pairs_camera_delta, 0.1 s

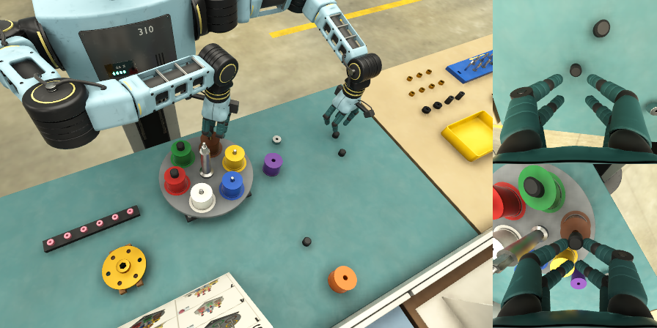R -81 -93 807, -9 54 84, 23 -81 54, 17, tips 19 -16 131, 19 18 131, -19 8 128, -19 -9 129. L 302 -140 972, -7 53 84, -80 47 -36, 34, tips 19 25 131, 19 -25 131, -19 -25 131, -19 25 131. Base. Camera 783, 7 -53 -84

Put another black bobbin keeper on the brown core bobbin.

R: position x=-1 y=+1 z=+2 rotation rx=-0.2 ry=+0.0 rz=+0.0 grip=-15 thumb thumb_x=+0 thumb_y=+5 thumb_z=-1 index index_x=+0 index_y=-8 index_z=-2 middle middle_x=+0 middle_y=+0 middle_z=+0 ring ring_x=+0 ring_y=+0 ring_z=+0 | L: position x=+0 y=+0 z=+0 grip=-1 middle middle_x=+0 middle_y=+0 middle_z=+0 ring ring_x=+0 ring_y=+0 ring_z=+0 | base forward=+0 left=+0 turn_left=+0.0
